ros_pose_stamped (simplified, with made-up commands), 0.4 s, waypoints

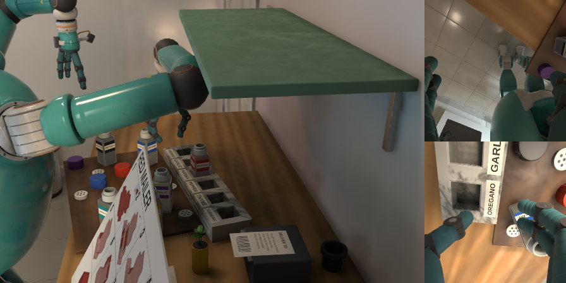R 465 -115 102, -4 -2 -100, -99 14 3, 52, tips 0 -35 145, 12 34 146, -12 34 146. L 321 196 219, 0 0 -100, 0 -100 0, 126, tips 0 75 145, 12 -74 147, -12 -74 147. Base. Camera -191 -1180 617, 56 73 -40, 80 -61 0
right_pose: {position: {x: 0.4648, y: -0.1153, z: 0.1023}, orientation: {x: 0.654, y: -0.756, z: -0.004, w: 0.021}}
right_gripper: {position: 0.0516}
right_thumb: {thumb_x: 0.0000, thumb_y: -0.0349, thumb_z: 0.1454}
right_index: {index_x: 0.0115, index_y: 0.0337, index_z: 0.1463}
right_middle: {middle_x: -0.0115, middle_y: 0.0339, middle_z: 0.1463}
left_pose: {position: {x: 0.3212, y: 0.1960, z: 0.2191}, orientation: {x: -1.000, y: 0.000, z: 0.000, w: 0.001}}
left_gripper: {position: 0.1261}
left_thumb: {thumb_x: 0.0000, thumb_y: 0.0751, thumb_z: 0.1454}
left_index: {index_x: 0.0115, index_y: -0.0741, index_z: 0.1465}
left_middle: {middle_x: -0.0115, middle_y: -0.0741, middle_z: 0.1465}
base: {forward: 0.0000, left: 0.0000, turn_left: 0.000}

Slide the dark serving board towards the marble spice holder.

right_pose: {position: {x: 0.4775, y: -0.0610, z: 0.1160}, orientation: {x: 0.685, y: -0.729, z: -0.002, w: 0.007}}
right_gripper: {position: 0.0521}
right_thumb: {thumb_x: 0.0000, thumb_y: -0.0346, thumb_z: 0.1454}
right_index: {index_x: 0.0115, index_y: 0.0340, index_z: 0.1464}
right_middle: {middle_x: -0.0115, middle_y: 0.0339, middle_z: 0.1464}
left_pose: {position: {x: 0.3210, y: 0.1962, z: 0.2191}, orientation: {x: -1.000, y: 0.000, z: 0.000, w: 0.000}}
